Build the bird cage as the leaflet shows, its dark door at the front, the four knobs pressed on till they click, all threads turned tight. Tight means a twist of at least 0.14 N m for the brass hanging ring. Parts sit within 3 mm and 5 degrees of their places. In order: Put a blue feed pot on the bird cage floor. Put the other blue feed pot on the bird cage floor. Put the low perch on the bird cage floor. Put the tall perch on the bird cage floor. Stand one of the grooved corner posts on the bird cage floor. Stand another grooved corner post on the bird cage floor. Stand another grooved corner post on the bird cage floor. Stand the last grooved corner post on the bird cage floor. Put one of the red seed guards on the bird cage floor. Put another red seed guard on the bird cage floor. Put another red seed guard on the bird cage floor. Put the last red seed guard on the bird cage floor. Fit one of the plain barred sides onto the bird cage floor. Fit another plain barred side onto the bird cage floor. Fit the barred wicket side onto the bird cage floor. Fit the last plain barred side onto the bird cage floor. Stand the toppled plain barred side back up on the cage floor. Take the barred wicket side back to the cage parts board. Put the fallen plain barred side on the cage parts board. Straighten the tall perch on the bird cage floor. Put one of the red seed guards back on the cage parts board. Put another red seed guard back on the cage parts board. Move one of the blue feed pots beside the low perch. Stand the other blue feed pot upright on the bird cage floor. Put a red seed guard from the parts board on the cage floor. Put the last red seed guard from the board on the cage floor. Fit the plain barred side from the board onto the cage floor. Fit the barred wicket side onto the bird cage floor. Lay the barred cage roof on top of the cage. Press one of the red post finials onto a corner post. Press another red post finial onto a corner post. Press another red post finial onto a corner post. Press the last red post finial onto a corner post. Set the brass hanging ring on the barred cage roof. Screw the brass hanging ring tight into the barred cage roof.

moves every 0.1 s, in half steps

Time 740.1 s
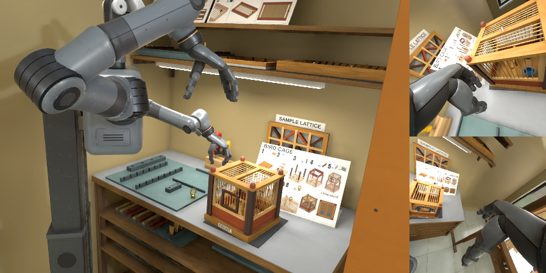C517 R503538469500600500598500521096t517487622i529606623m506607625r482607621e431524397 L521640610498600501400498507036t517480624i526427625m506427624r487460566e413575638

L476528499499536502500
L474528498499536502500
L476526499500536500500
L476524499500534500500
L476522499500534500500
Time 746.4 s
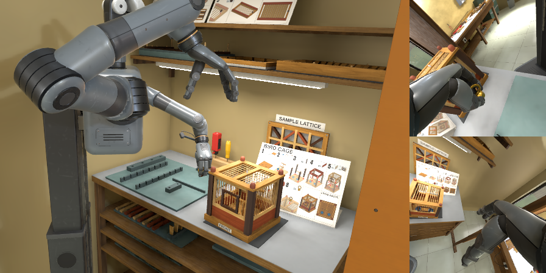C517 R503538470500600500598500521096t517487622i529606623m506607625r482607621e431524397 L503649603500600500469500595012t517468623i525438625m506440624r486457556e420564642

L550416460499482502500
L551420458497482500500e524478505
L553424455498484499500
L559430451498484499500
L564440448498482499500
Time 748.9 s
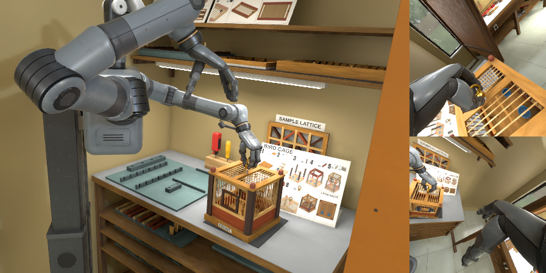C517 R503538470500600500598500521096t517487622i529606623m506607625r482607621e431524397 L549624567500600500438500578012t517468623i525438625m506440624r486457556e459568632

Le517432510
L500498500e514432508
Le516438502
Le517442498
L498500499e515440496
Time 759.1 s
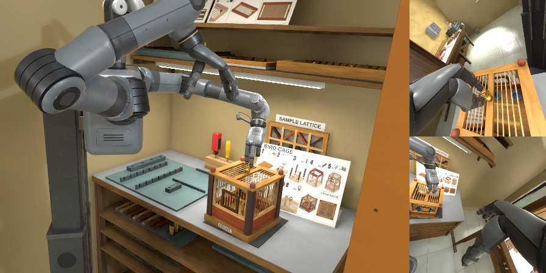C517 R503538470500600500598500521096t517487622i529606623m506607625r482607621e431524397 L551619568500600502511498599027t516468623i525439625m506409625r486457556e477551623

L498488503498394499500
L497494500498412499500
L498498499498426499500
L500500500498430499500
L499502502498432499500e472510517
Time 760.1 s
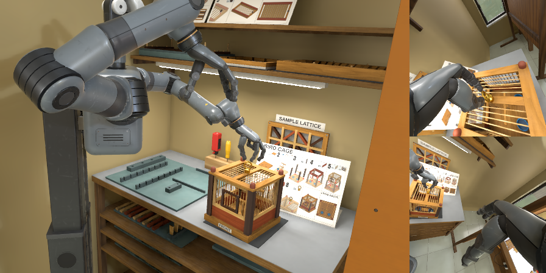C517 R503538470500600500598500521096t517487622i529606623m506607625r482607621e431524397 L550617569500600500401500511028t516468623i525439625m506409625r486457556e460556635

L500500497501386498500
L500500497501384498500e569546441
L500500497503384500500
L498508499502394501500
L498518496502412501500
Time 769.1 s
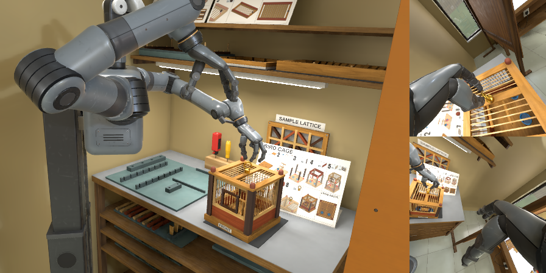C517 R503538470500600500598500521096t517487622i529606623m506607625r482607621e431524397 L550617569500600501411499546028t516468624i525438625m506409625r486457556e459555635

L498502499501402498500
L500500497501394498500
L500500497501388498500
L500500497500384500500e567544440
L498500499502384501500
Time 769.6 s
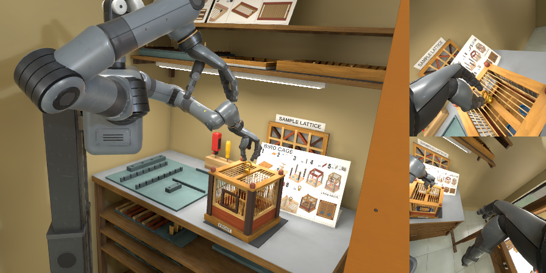C517 R503538469500600500598500521096t517487622i529606623m506607625r482607621e431524397 L549617568500600499414500449028t516468624i525438625m506409625r486457556e468569626

L498506499504394501500
L498520496504410501500
L498526496502444501500
L498528499502484501500
L498522503502520501500
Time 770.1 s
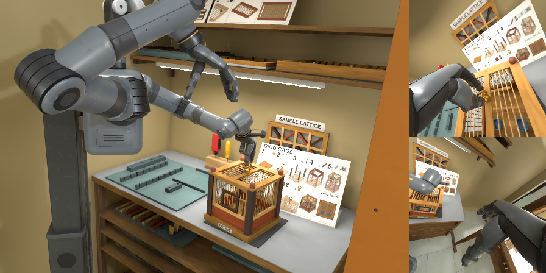C517 R503538469500600500598500521096t517487622i529606623m506607625r482607621e431524397 L549622567501600500462501408028t516468624i525438625m506409625r486457556e478578612

L499510504502546501500
L500502503500572500500
L500500503500598500500
L500502503500612500500
L502500501500616500500e437444568
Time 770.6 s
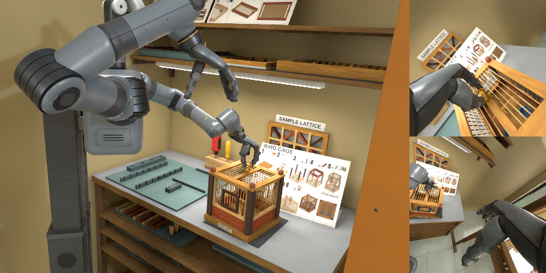C517 R503538469500600500598500521096t517487622i529606623m506607625r482607621e431524397 L550624568500600501409501458029t517469624i525438625m506409625r486457556e466571626

L502500501500614500500t500498499i500501500
L502500501497608500500i500502500
L502498501497600500500i500503500
L504496501498586499500t499498499i500504499
L504498501498578499500i500505499
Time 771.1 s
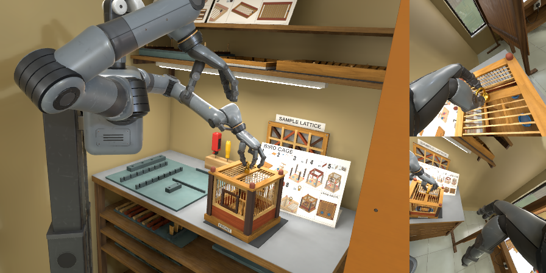C517 R503538470500600500598500521096t517487622i529606623m506607625r482607621e431524397 L550624568500600501414500551027t517467623i525439625m506409625r486457556e460556635

L504498501500576500500
L503496500500574500500
L501496498499574502500
L502498497499580502500e541536468
L501498496499594502500
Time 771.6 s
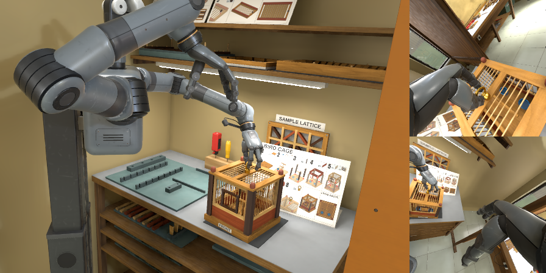C517 R503538469500600500598500521096t517487622i529606623m506607625r482607621e431524397 L551624569501600501469499595024t517466622i525441625m506409625r486457556e468556630

L499498494500606503500
L500498493500614503500
L500498493500612503500e580504410
L498498493500598503500e566486417
L496498495500576503500
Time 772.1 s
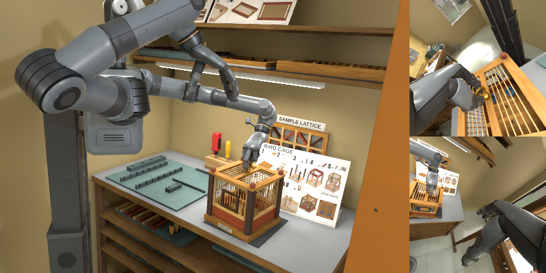C517 R503538469500600500598500521096t517487622i529606623m506607625r482607621e431524397 L551624567501600500562499578024t517466622i525442625m506409625r486457556e487559610

L497496498502544501500
hold
L499498502500502500500
hold
hold
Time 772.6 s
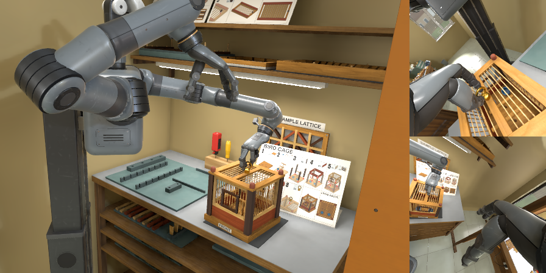C517 R503538470500600500598500521096t517487622i529606623m506607625r482607621e431524397 L550624567501600500576499565024t517466622i525442625m506409625r486457556e490559605

L500492497500468500500
L500484500500434500500e464492558
L499478504500410500500t499502501i500497500e444486578
L498474506498392499500e425480591
L496476505498384499500i500496500e418476586
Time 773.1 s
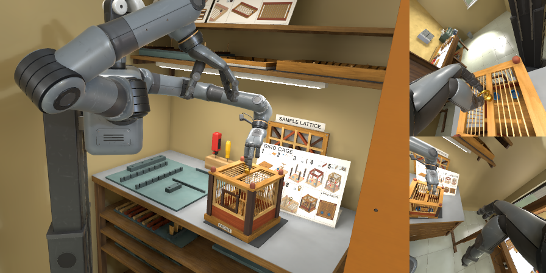C517 R503538470500600500598500521096t517487622i529606623m506607625r482607621e431524397 L551620568501600502522498598026t516468623i525440624m506409625r486457556e479556621

L496482502497386500500e418466574
L497490500496400499500i500499500
L498496499497414498500
L498500499498422499500
L498502499498424499500e468518516
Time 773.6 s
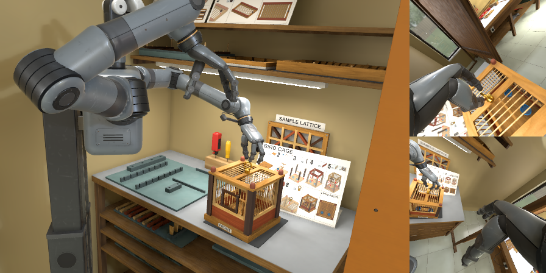C517 R503538469500600500598500521096t517487622i529606623m506607625r482607621e431524397 L550617569500600501436499577028t516468623i525438624m506409625r486457556e463548634

L498500499498424499500e472544511
L497500500498422499500
L497500498500412497500
L497500498500400497500
L498500496501392498500
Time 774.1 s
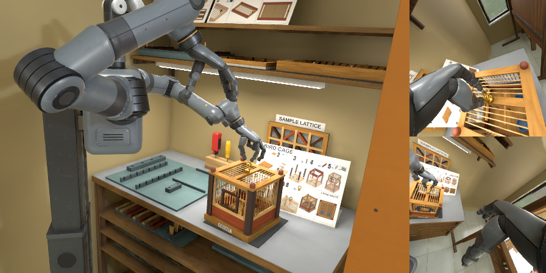C517 R503538470500600500598500521096t517487622i529606623m506607625r482607621e431524397 L550617569500600500400500508028t516468623i525438624m506409625r486457556e460560634

L500500497501386498500e556552452
L500498497501382498500
L498500496501384498500e572544424
L498510496502398501500
L498520496502416501500
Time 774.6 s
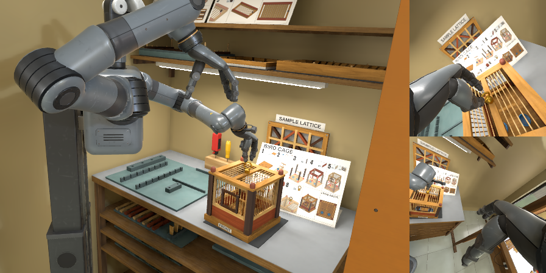C517 R503538469500600500598500521096t517487622i529606623m506607625r482607621e431524397 L549618568501600499444500417028t516468623i525438624m506409625r486457556e476573617

L497526498503454500500e519538454
L498528499503492500500
L499520502502526501500
L499508504500550500500
L500502503500578500500
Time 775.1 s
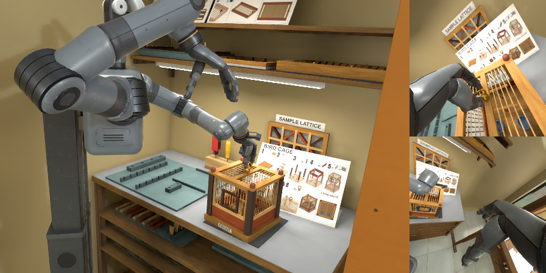C517 R503538469500600500598500521096t517487622i529606623m506607625r482607621e431524397 L549624568500600501445501417028t516468623i525438624m506409625r486457556e475576616

L500500503500602500500e445454574
L500500503500612500500
L502500501500616500500t500499500
L502500501497614500500t500497499i500502500e451442549
L503498500497608500500t500496499i500503500
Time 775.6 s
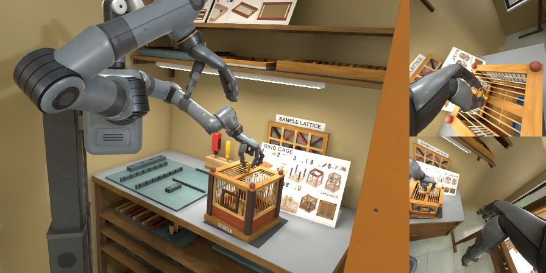C517 R503538470500600500598500521096t517487622i529606623m506607625r482607621e431524397 L550624568500600501400500504028t516468623i525437625m506409625r486457556e461563633

L504498501498598499500t500496499
L504498501498582499500t500496499i500503500
L503496500497574500500t500497499
L503496500499572502500
L503496500500572500500
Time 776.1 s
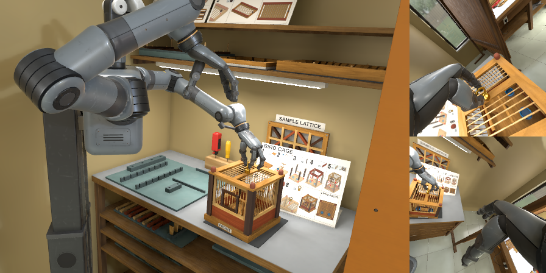C517 R503538469500600500598500521096t517487622i529606623m506607625r482607621e431524397 L550624569500600501433499574024t517465623i525440625m506409625r486457556e463551634

L502496497500576500500e531522478
L504496495499582502500e537556467
L501498496499598502500
L501498496499612502500
L500498493499616502500
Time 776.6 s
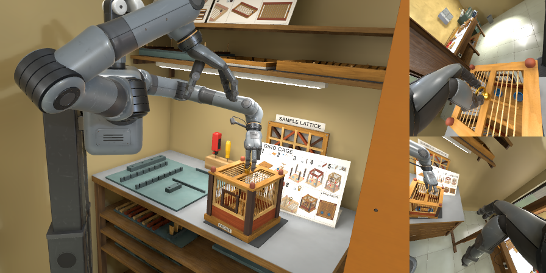C517 R503538470500600500598500521096t517487622i529606623m506607625r482607621e431524397 L551624569501600501512499599023t517464622i525440625m506409625r486457556e476561623

L499498492500610503500
L498496493500596503500
L498494496502558501500
L498488499502494501500e499488504
L499480502500440500500e466488552
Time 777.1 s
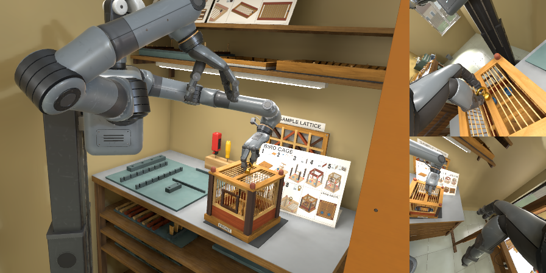C517 R503538469500600500598500521096t517487622i529606623m506607625r482607621e431524397 L551623567500600501566499575023t517465622i525440625m506409625r486457556e487560609

L498474506500406500500t498505502i500498500e440490580
L496476505500390500500t498507502e422488589
L498478503498384499500t499505501e415480584
L497484500496390499500t500501500e423474567
L497492500497402500500t500498500
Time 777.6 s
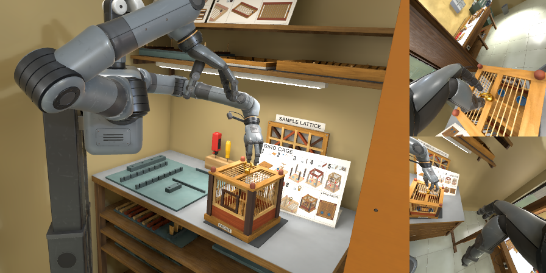C517 R503538470500600500598500522096t517487622i529606623m506607625r482607621e431524397 L551618569500600501473499596030t515470624i525439625m506409625r486457556e468556630

L500498500498414499500t500498500
L500502500498416499500e457498525
L498502499498418499500
L496500499500418497500
L496500499500410497500
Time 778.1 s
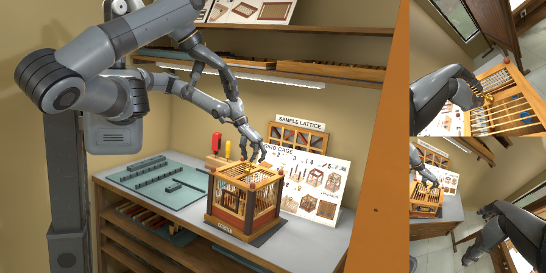C517 R503538470500600500598500521096t517487622i529606623m506607625r482607621e431524397 L550617569500600501412499548028t515468624i525438625m506409625r486457556e459556635

L498500499500402497500
L500500497500394500500
L500500497500388500500
L500500497501384498500
L500500497503384500500e572546424
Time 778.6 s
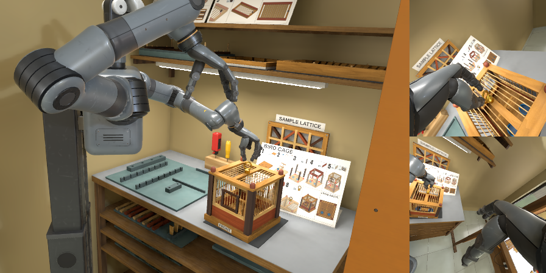C517 R503538470500600500598500521096t517487622i529606623m506607625r482607621e431524397 L549617568500600499413500451028t515468624i525438625m506409625r486457556e467570626

L500504497503392500500
L500516497503408500500
L498526499502440501500
L497530500503480502500
L497522500502514501500
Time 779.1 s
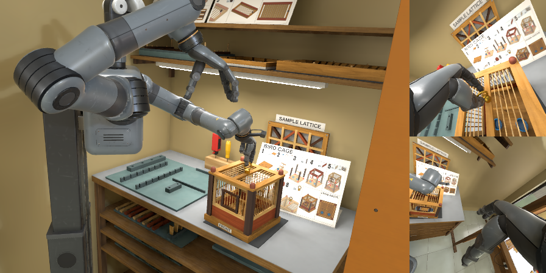C517 R503538469500600500598500521096t517487622i529606623m506607625r482607621e431524397 L549622568500600500461501408028t515468624i525438625m506409625r486457556e477579611

L499510502500540500500
L499502504500564500500
L500502503500586500500e456464567
L502500501500600500500
L502498501500606500500
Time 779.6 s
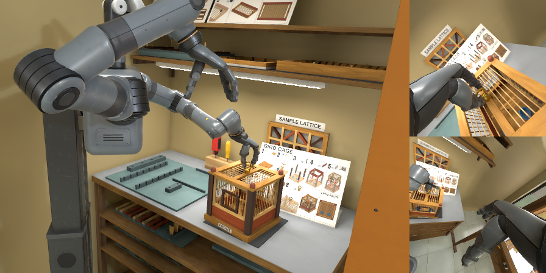C517 R503538469500600500598500521096t517487622i529606623m506607625r482607621e431524397 L549624568500600501413500451028t516468624i525438625m506409625r486457556e468572625

L502498501498606499500t500501500e445448557
L502500501498606499500t499502500
L503498502498598499500t499504500i500500499
L504498501498582499500t499504500
L504498501498566499500
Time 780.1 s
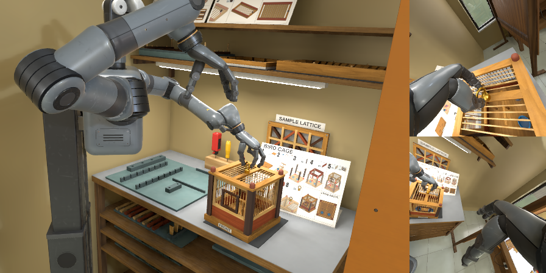C517 R503538470500600500598500521096t517487622i529606623m506607625r482607621e431524397 L550624569501600501408500540033t515472624i525437625m506409625r486457556e459559635

L503496500498554499500e513462500
L503496500499548502500
L500498500499546502500
L500498500500546500500
L501498498500546500500
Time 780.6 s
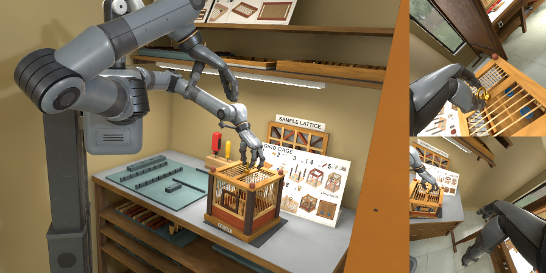C517 R503538469500600500598500521096t517487622i529606623m506607625r482607621e431524397 L550624569501600501436500577035t515474624i525436625m506409625r486457556e463552634

L501500498500546500500
L498500499500546500500
L497500498500536500500t502487498i500503500
hold
Li500503500
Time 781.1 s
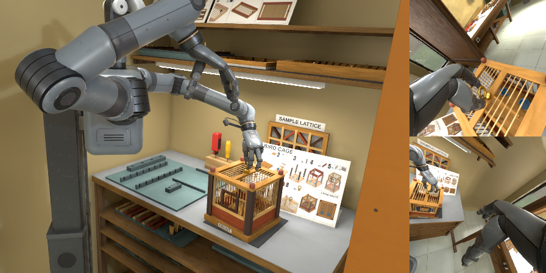C517 R503538470500600500598500521096t517487622i529606623m506607625r482607621e431524397 L551624569501600500465500594035t516473624i525434625m506409625r486457556e467555631

Lt502487498
Lt502487498
hold
hold
L499502494500508500500
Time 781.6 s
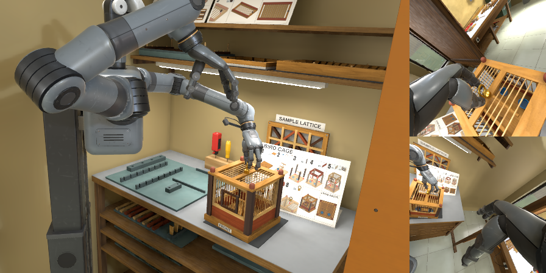C517 R503538470500600500598500521096t517487622i529606623m506607625r482607621e431524397 L551624569501600500465500594031t517469625i525434626m506409625r486457556e467554631

L498502493500512500500
L499502492499508502500
L498502493
hold
hold
L497502498500478500500t500499500i500502500
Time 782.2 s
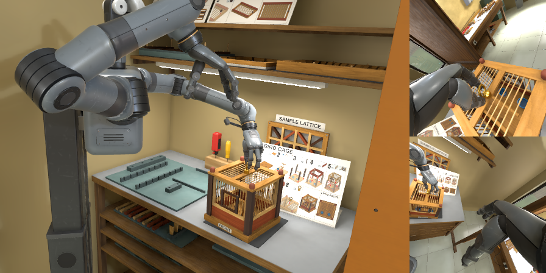C517 R503538470500600500598500521096t517487622i529606623m506607625r482607621e431524397 L551624569500600500470500595031t517469625i525434626m506409625r486457556e468555630

L497502500502456501500t500499500i500501500e477480518
L496502499502440501500t500501500i500498500m500499500
L495502496501432498500t501501500i500497500e467490521
L495500494500428497500m500501500e465522517
L496498495497426498500t500502500i500498500m500503500r500501502e470540510
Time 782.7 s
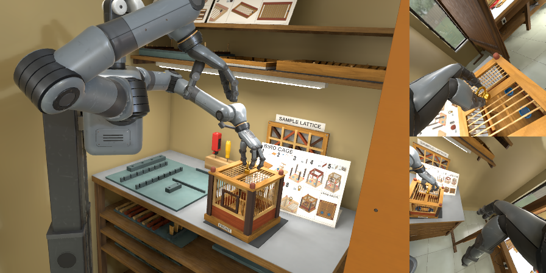C517 R503538469500600500598500521096t517487622i529606623m506607625r482607621e431524397 L550624569499600501425499566034t517471625i525432626m506408625r486457556e461554634

L499498494498432496500t500506499i500495499m500504500r500502505
L499500492500446497500i500497499m500504500r500503506
L500500493500468497500m500504500r500502507
Lm500504500r500501505
Li500501500m500504500r500500504
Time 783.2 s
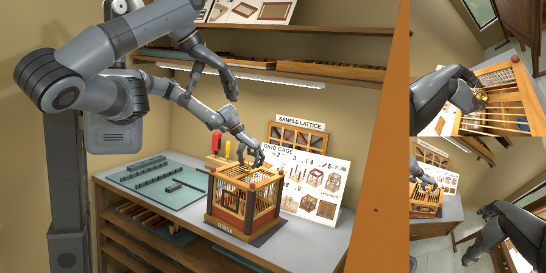C517 R503538469500600500598500521096t517487622i529606623m506607625r482607621e431524397 L550624567501600500405501531038t516477624i526429625m506415625r487460564e459561634

L500500500500500500500m500505500
Lm500505500
Lm500505500
Lm500504500
L500512500m500504500
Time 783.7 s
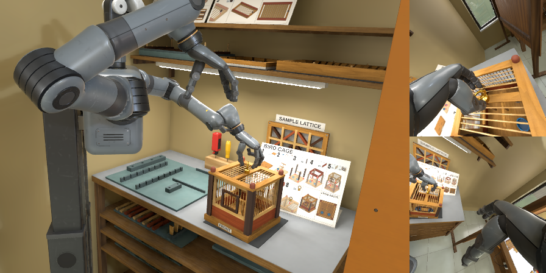C517 R503538470500600500598500521096t517487622i529606623m506607625r482607621e431524397 L550624567501600500405501531034t516477624i526430625m506422625r487460566e459561634

L498526499m500504500
L498528499m500505500
L500522500m500505500
L500512500m500504500
hold
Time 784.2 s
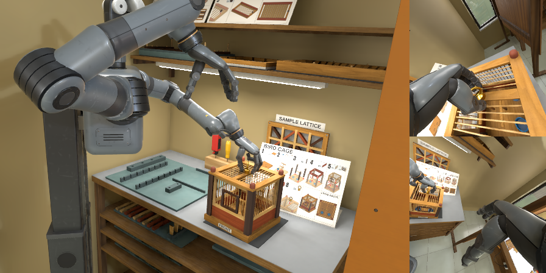C517 R503538470500600500598500521096t517487622i529606623m506607625r482607621e431524397 L550630567501600500405501531031t516477624i526430625m506429625r487460566e459564633

hold
Lt500495500i500505500m500505500
L499500502m500506500
Lt500495500i499506500m500506500
Lt500495500i499506500m500506500
Lt500495500i499506500m500506500
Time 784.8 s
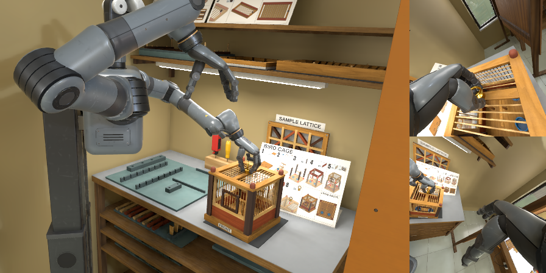C517 R503538470500600500598500521096t517487622i529606623m506607625r482607621e431524397 L549630567501600500405501531018t517471624i525437625m506436625r487460566e459564633

Lt500499500i499506500m500506500
Li500501499m500506499
Lt501487497i499506498m500505498r500500499
L500502500t503474491i499511496m500509495r500500497
Lt504469488i499514495m500511494
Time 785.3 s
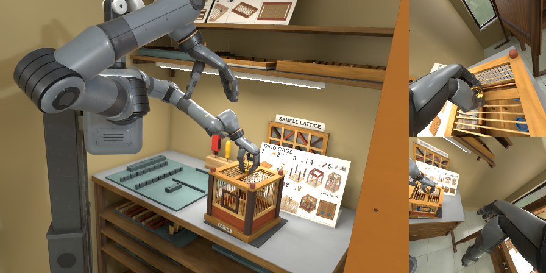C517 R503538469500600500598500521096t517487622i529606623m506607625r482607621e431524397 L550630567501600501405501531013t516470624i525439625m506441625r487460565e459564633

Lt504475491i499513496m500510495r500500497
Li499513495r500500497
Lm500510495r500500497
Lr500500497
hold
